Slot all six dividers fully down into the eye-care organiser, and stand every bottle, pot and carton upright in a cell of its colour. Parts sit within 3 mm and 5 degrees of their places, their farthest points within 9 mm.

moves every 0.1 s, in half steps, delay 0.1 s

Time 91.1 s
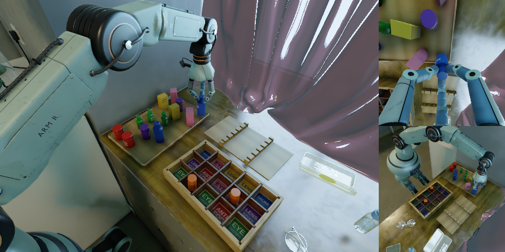C543 R511616414500600500594500534017t500484646i515509646m485509646e463535345

R521448445t500509496i490494494m512493494
R529478422t500510496i489493494m513493493
R536492408t500510495i488493493m514492492
R538498403498500500500
R538498401m513492493
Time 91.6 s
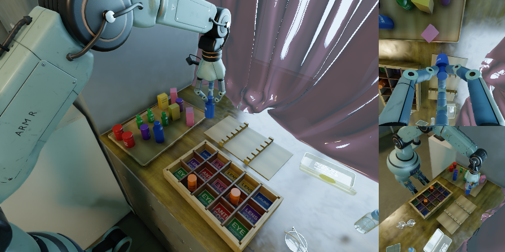C543 R519607395500600500594500534017t500485646i515508646m486508646e463521334

R538498399
R538498399
R538500399
R538500401
R538500401
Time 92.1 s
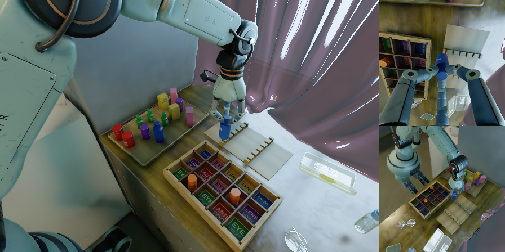C543 R529607368500600500594500534017t500485646i515508646m486508646e465511321

R540498399
R540500397
R538500399
R538498401
R538498399
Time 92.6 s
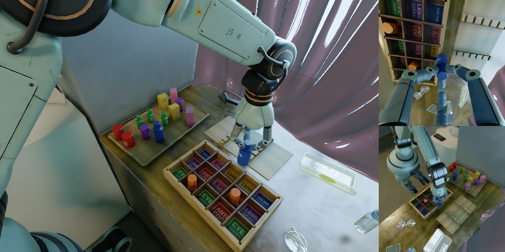C543 R541607338500600500594500534017t500485646i515508646m485508646e469506308

R538500403
R531502420
R526504434
R516508461
R507512482
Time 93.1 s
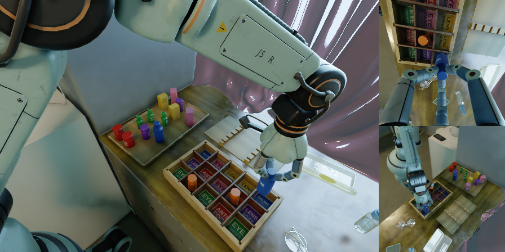C543 R549608318500600500594500534017t500485646i515508646m485508646e472506302

R502508494
hold
R500500500
hold
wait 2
R500510498500500502500
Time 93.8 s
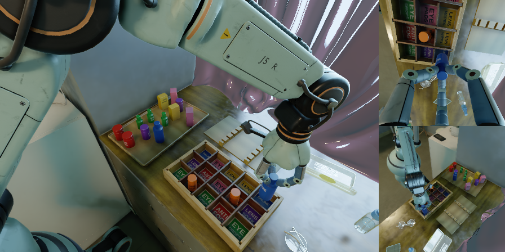C543 R549609317500600500594500534017t500485646i515508646m485508646e474507301

R500522498
R500532500
R500536500
R500534500
R500530500t500507497i491495495m510494495
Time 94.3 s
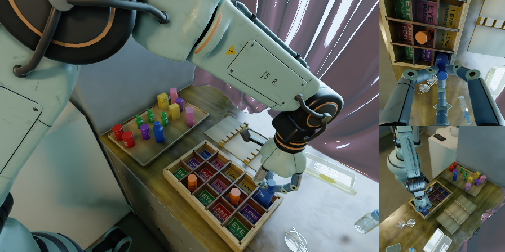C543 R549617317499600500594501534017t500485646i515508646m485508646e476510302

R500518500t500503499i497498499m504498499
R500510500t500499500i501500500m499501500
Rt500497500i503501500m497501500
R500504500t500497500i502502500m497501500
Rm498501500
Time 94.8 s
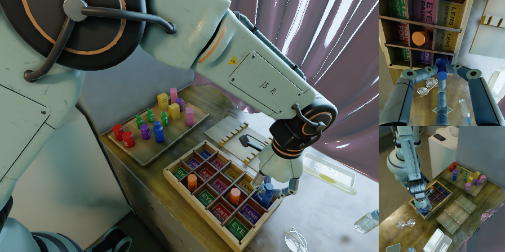C543 R549621317499600500594501534022t500482646i517509646m483509647e478511302

Ri501501500
R500496500t500494500i504503500m496503500
R500482500t500492500i506503500m494504500
R498468502
R493464510
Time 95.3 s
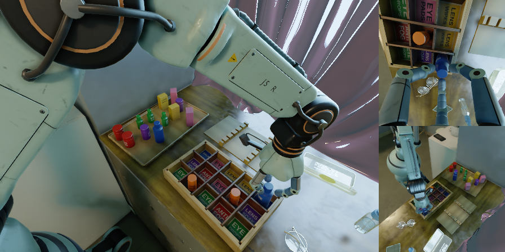C543 R549618317499600500594501534034t500475647i522512646m478513647e477511302

R486468525
R473482548t500499500i501501500
R462492571
R453498585
R448500592
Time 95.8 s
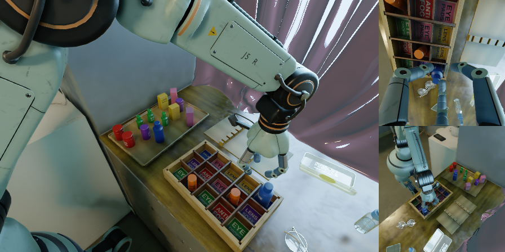C543 R542613329500600499594501534039t500472647i524514646m476514647e472507305

R448500596
R446500600
R446500598
R444500598
R446500596
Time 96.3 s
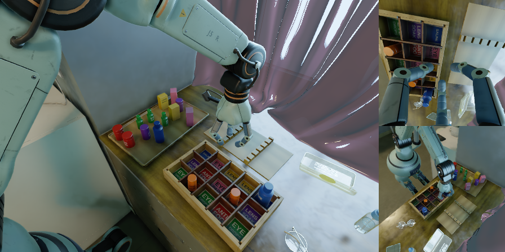C543 R526613358500600499594501534039t500472647i524514646m476514647e464507316

R448500598
R448500596
R448500596
R448500596
R446500598
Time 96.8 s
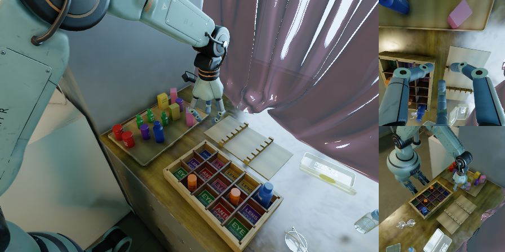C543 R513613382500600499594501534039t500472647i524514646m476514647e460510325

R444500598
R448500596
R448500596
R448502596
R450506591
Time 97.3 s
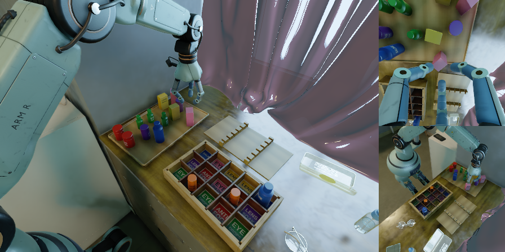C543 R498612409500600499594501534039t500472647i524514646m476514647e456519338

R455512581
R466528560
R478542539
R491538519
R498526506
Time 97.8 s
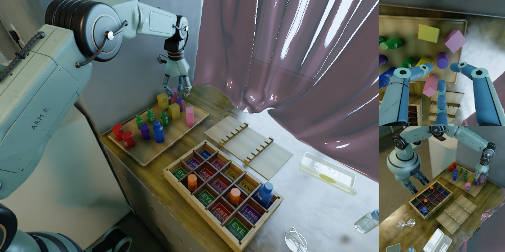C543 R488619425500600499594501534039t500472647i524514646m476514647e453532350

R500512500
hold
hold
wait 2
R500508500
R500518502
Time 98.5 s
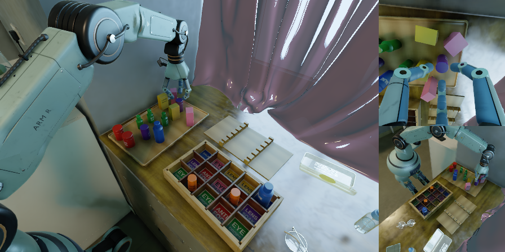C543 R488622425500600499594501534039t500472647i524514646m476514647e453534351

R500526502500502500500
R500530500t500505500i496498500m504497500
R500524498
R500514500t500505500m504497500
Rt500505500i496498500m505498500
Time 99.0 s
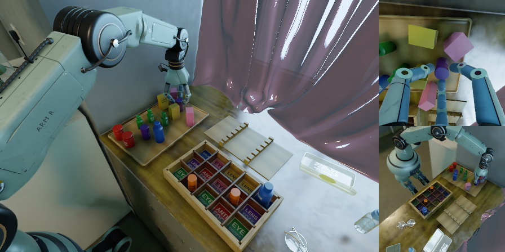C543 R488628426500600499594501534033t500476647i522513646m479512647e453537352

Rt500502500i496498500m501500500
Rt500499500i496498500
Rt500503499i497498499m505497498
R500500500t500508497i494496497m510494496
R500486500
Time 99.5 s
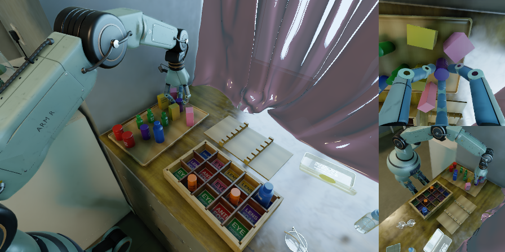C543 R488628426500600499594501534029t500477647i519511647m480511647e453537352

R500466500
R500436500i493496496
R500418498
R505422488
R512444471500498500500
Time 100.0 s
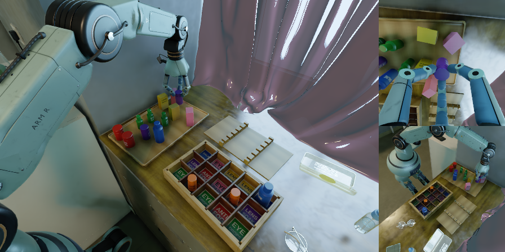C543 R488616426500600499594500534027t500479647i519511646m481511647e452532350

R523470448
R531490428
R538498409
R540500403500498500500
R540500401t500508497i492496497m509493495
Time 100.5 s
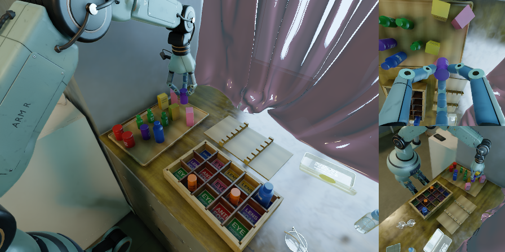C543 R496608407500600500594500535027t500479647i519511646m481511647e454515336

R542500401498498500500i490495496m510492494
R544500399498498500500i492496497m509493496
R544500401498498500500t500509496i491496496m510493495
R542500401498498500500t500508497i492496497m509494496
R540500401498498500500i491495496m511493495
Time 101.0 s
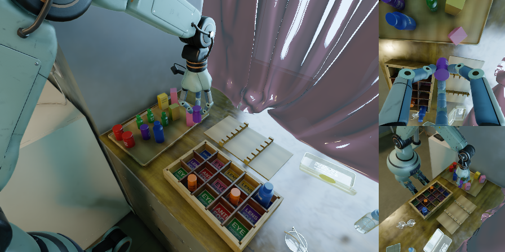C543 R507608382500600500593500536027t500479647i519511646m481510646e456506324

R542500401498498500500t500509497i490495496
R542500403500498500500t500508497i491495497m510493496
R542500401500498500500t500507497i493496497m509494496
R542498399498498500500
R542500399498498500500t500506497i494497497m508494496
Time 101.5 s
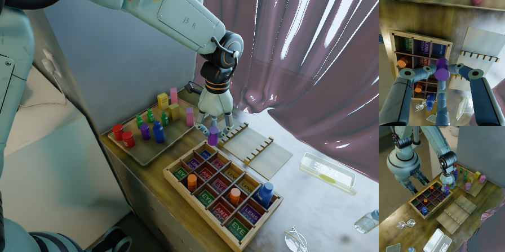C543 R518608355499600500592501538027t500479647i519511646m481511647e458501313

R542500403i493496497
R542500401498498500500i494497497
R542500401
R542506401498498500500t500507497i493496497m509494496
R540512405t500506498i494497498m508495497
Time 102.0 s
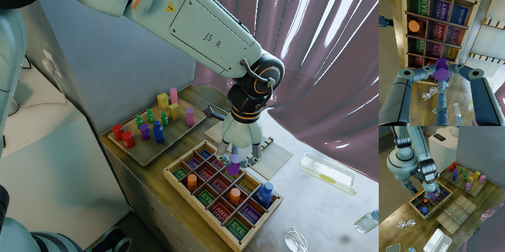C543 R530608328499600500592501540027t500479646i519511646m481510647e461499304

R535528418500498498500t500507497i493496497m509494495
R526540436t500506498i494496498m508494496
R516534461
R509524479
R504512494
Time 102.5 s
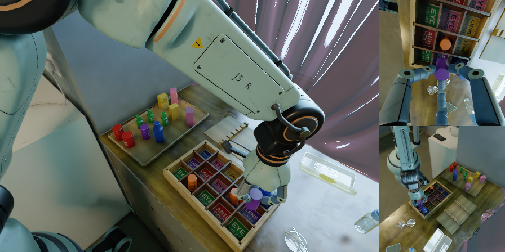C543 R538616309499600500591501541027t500479646i519511646m481510646e469502298

hold
hold
hold
hold
R500510500
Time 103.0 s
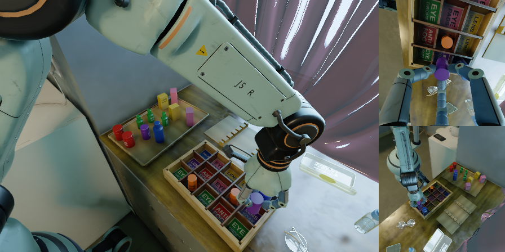C543 R539617308499600500591500541027t500479646i519511646m481510646e470503298

R500522500498498500500
R500532500
R500536500
R500534500
R498526500t500505498i495498498m505496498
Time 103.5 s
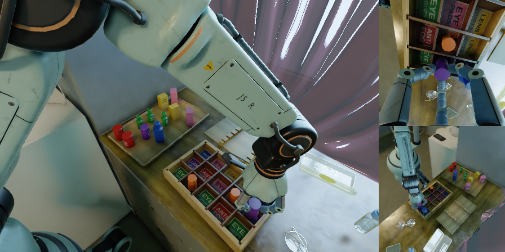C543 R539624308499600499591501542027t500479647i519511646m481510646e473506299

R500518500t500502499i498499499m502499499
R500512500t500499500i501501500m499501500
Rt500497500i503501500m497501500
Rt500496500i503502500m497501500
Rm498501500
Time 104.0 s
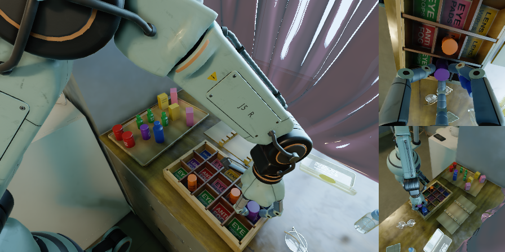C543 R539628308499600499591501542032t500476647i521512646m479512647e475508300

Ri501501500
R500496500m499501500
R500482502
R498468504
R489456515
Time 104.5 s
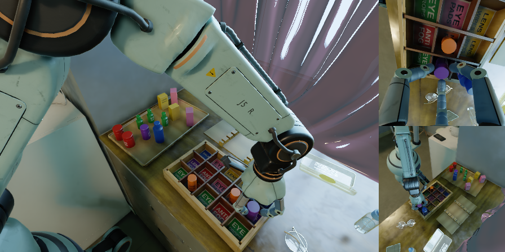C543 R539625308500600499591501542036t500474647i522513646m477513647e474507299

R480452531500498500500t500505500i496498500m505498500
R463468552500496502500
R450488571500494502500t500505500m505498500
R443498584500494500500t500502500m503498499
R441500588500492500500t500505498i494496498m506496497
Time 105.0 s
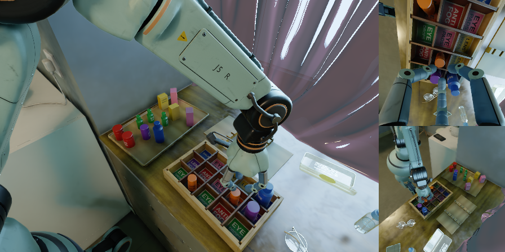C543 R529618321499600499589501545026t500479647i519511646m482511647e465501302

R440500590502492500500t500501499i499499499m502499499
R438500590502494502500t500504498i495497498m505497498
R441500588500494502500t500499501i500500501m499500501
R440500590500492500500t500503500i496498499m503498499
R440500592502492500500t500497502i502502502m496502502
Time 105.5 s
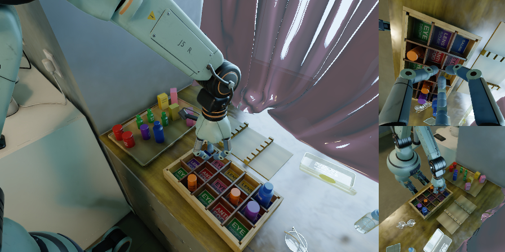C543 R513618345499600498586501551018t500482645i515509645m486508645e457499310

R440500590502492500500
R440500588500492502500t500497501
R440500590500494502500
R440500592502494502500i501500500
R440500590502492500500
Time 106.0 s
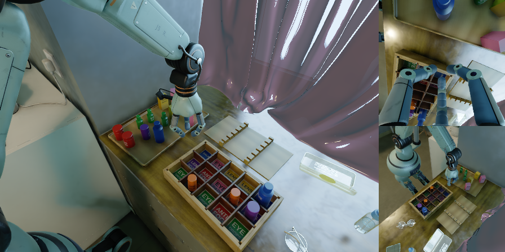C543 R496618370500600498582501557024t500480647i517510647m483510647e452501319

R440500590502492500500
R440500588502492500500
R441502586500492502500
R445500582500494502500
R456502565502496500500
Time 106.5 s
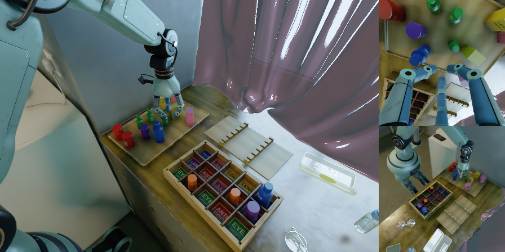C543 R479618394500600498578501563024t500480647i517510647m483510647e447506330

R469506544502496500500
R484510525
R495514510
R500510502
hold
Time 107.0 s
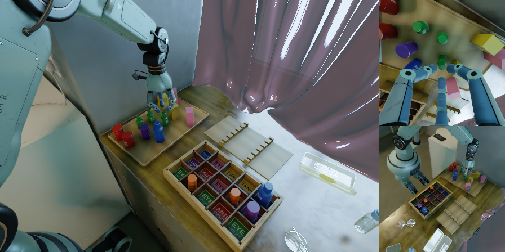C543 R474620403500600499577501564024t500480647i517510647m483510647e445510336

hold
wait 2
R500510500
R500520500
R500528500
R500530500t500505500i496497500m505498500
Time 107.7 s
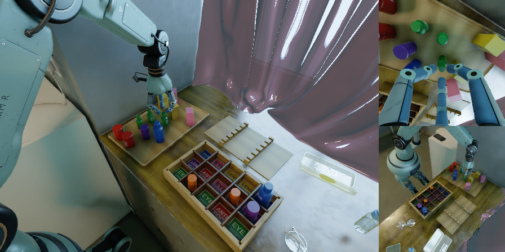C543 R474622403500600499577501564024t500480647i517510647m483510647e446511337

R500522500
R500514500t500506500i495497500m505497500
Rt500506500i495498500m505497500
Rt500506500i497499500m500499500
Rt500503498i496498497m505497497
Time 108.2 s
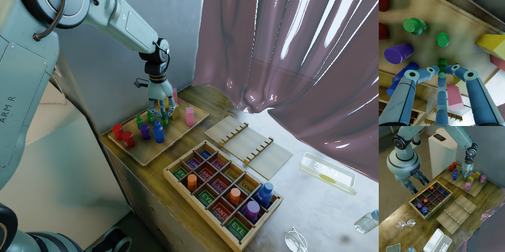C543 R474627403500600499577501564013t500486647i513507647m487508647e446513339

Rt500505496i492495494m509494494
R502500500
R502484500i492495496m508495496
R502466498t500506497i493496497m508496496
R507444486
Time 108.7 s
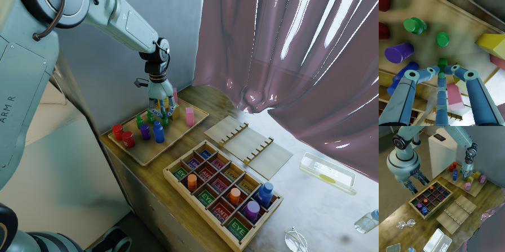C543 R474626403500600499577501564012t500486646i512506646m488507646e446513338

R516432469
R527450446i491496496
R535478426m509495496
R545494413
R550498407
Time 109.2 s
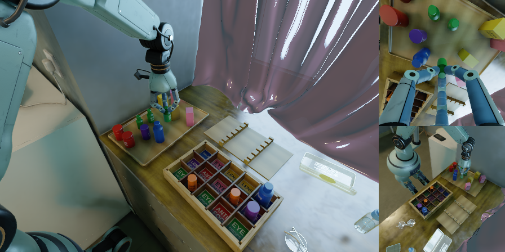C543 R479614391500600499577501564012t500487646i512507646m488507646e446503328

R550500405t500507497m510495495
R548500405i490495495
R550500403t500508496i489494494m511494494
R550500403
R550500405
